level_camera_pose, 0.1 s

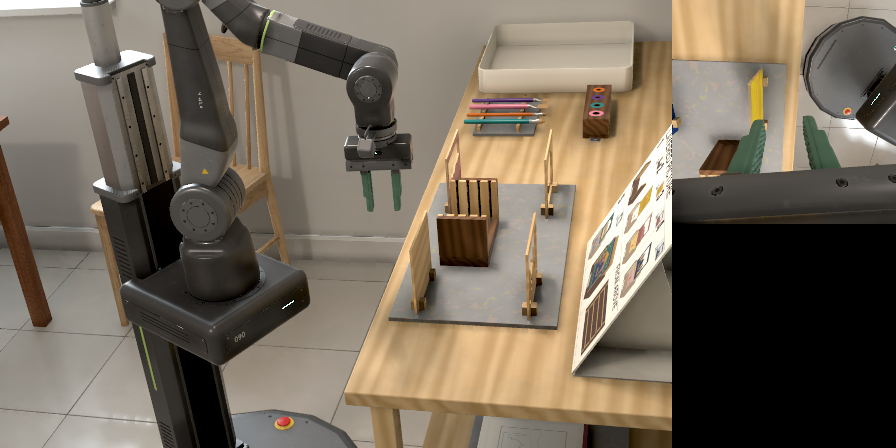R -10 807 1561, -1 100 0, -99 -1 14, 36. Base. Camera 1032, -5 47 88, 99 11 0
R498702640499600500401499514036 B500500500

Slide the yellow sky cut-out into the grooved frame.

R507704649500600500402500521036
